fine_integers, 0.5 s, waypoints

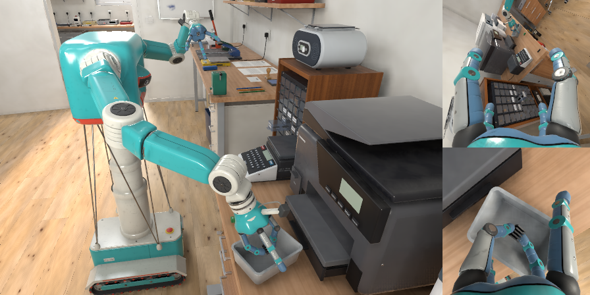R 452 -774 50, 41 -16 -90, -90 -20 -38, 13, tips 0 -13 123, 81 0 120, 0 14 123, -81 0 120. L 399 89 393, 15 -88 -44, -97 -6 -22, 126, tips 0 73 123, 73 0 123, 0 -73 123, -73 0 123. Camera 267 -1252 578, 14 88 -46, 99 -16 0
45157,-77431,4953,-22297,18887,-6504,1340,0,-1318,12281,8133,0,11979,0,1362,12304,-8134,0,11979,39913,8882,39348,15397,-16679,11866,12610,0,7274,12311,7281,0,12308,0,-7281,12307,-7281,0,12307

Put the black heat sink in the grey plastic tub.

45294,-77258,2551,-22292,18882,-6526,1,0,-574,12008,8530,0,11688,0,282,11825,-8530,0,11688,39872,8879,39367,15393,-16686,11876,12610,0,7274,12311,7282,0,12307,0,-7282,12307,-7281,0,12307
